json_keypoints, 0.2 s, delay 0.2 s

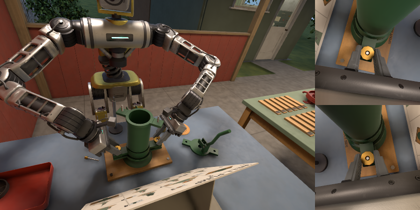R 461 -91 84, -1 58 -82, 100 1 -1, 27. L 463 76 84, 3 -57 -82, -100 -4 0, 27. Base. Camera 846 -137 570, -73 36 -58, 37 92 11
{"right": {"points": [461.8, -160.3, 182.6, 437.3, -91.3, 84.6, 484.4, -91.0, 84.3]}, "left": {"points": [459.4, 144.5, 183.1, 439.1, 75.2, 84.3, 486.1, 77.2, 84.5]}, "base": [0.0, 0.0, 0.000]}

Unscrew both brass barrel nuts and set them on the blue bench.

{"right": {"points": [502.6, -146.3, 182.2, 454.5, -96.6, 83.6, 470.8, -84.9, 83.7]}, "left": {"points": [419.8, 129.5, 182.1, 453.5, 69.0, 83.5, 469.3, 81.2, 83.5]}, "base": [0.0, -0.1, 0.000]}
